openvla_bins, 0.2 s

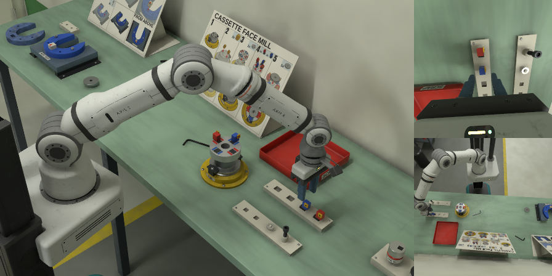R 285 154 1661, 0 78 63, -75 42 -51, 38. Camera 1255, 1 -77 -64

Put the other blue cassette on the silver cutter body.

129 132 129 128 128 128 88
